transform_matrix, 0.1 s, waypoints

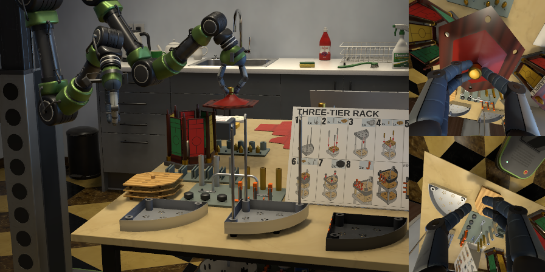R 404 -398 263, 0 0 -100, -49 87 0, 19, tips 0 -18 145, 12 18 147, -12 17 146. L 635 84 280, -6 0 -100, 99 14 -6, 13, tips 0 15 144, 12 -16 146, -12 -15 146. Base. Camera 1208 -2120 639, -29 93 -22, 96 29 -2
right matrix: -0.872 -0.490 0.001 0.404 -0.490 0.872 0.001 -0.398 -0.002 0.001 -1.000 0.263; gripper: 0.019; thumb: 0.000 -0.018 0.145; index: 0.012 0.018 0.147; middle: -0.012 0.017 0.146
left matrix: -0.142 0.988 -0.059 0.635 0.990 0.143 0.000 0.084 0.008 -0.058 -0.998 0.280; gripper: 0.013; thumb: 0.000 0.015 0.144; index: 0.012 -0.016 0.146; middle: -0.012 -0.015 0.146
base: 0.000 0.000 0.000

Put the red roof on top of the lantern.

right matrix: -0.872 -0.490 0.002 0.404 -0.490 0.872 0.001 -0.398 -0.002 0.000 -1.000 0.263; middle: -0.012 0.018 0.146
left matrix: -0.167 0.984 -0.065 0.592 0.986 0.167 -0.008 0.087 0.003 -0.066 -0.998 0.285; gripper: 0.000; thumb: 0.000 -0.004 0.136; index: 0.012 0.000 0.140; middle: -0.012 -0.001 0.140
